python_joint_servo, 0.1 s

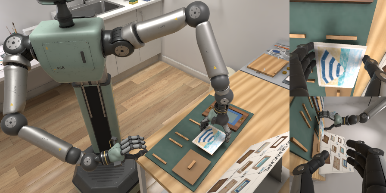R joints 55 5 -104 71 16 35 61, 420 304 124, -17 98 12, 3 -11 99, 40, tips 0 -30 145, 23 28 147, 0 28 147, -23 28 147. L joints -18 118 -39 97 -30 21 -34, 303 658 58, -2 -2 -100, 73 68 -3, 106, tips 0 66 144, 23 -58 147, 0 -58 147, -23 -58 147. Torso joints 739. Base. Camera 1032 339 904, -78 -1 -63, 3 100 -6
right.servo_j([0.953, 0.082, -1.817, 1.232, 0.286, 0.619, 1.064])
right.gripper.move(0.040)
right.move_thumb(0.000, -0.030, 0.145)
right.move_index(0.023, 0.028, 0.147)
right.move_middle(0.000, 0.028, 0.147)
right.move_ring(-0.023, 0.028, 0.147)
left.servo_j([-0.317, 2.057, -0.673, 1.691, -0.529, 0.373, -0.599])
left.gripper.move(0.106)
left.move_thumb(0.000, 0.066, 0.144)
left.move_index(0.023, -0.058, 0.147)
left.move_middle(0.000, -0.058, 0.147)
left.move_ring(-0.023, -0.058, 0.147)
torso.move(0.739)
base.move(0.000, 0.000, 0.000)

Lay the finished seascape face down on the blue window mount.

right.servo_j([0.952, 0.082, -1.817, 1.231, 0.286, 0.620, 1.064])
right.move_index(0.023, 0.028, 0.146)
right.move_middle(0.000, 0.028, 0.146)
right.move_ring(-0.023, 0.028, 0.146)
left.servo_j([-0.321, 2.140, -0.609, 1.816, -0.539, 0.347, -0.607])
left.gripper.move(0.091)
left.move_thumb(0.000, 0.058, 0.146)
left.move_index(0.023, -0.053, 0.147)
left.move_middle(0.000, -0.053, 0.147)
left.move_ring(-0.023, -0.054, 0.147)
